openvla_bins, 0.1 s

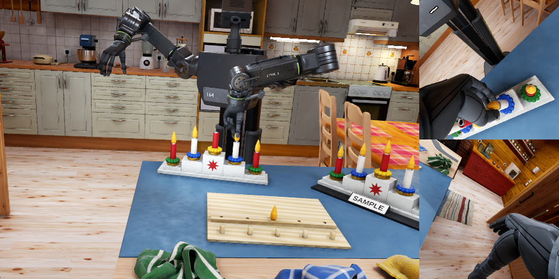R -344 -247 1355, -7 96 27, -42 22 -88, 81, tips 13 -10 103, 18 89 104, 3 90 105, -11 90 102, -24 88 86. L 95 -15 1292, -3 99 -11, 10 -11 -99, 13, tips 13 -25 104, 20 -51 105, 5 -50 104, -9 -35 47, -18 -35 43. Base. Camera 480, 7 -96 -26

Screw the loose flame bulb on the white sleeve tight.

128 128 128 128 128 128 255 128 128 128 128 128 128 128 128 128 128 128 128 128 128 128 129 128 128 125 166 138 0 128 128 128 128 128 128 128 128 128 128 128 128 128 128 128 128 128 128
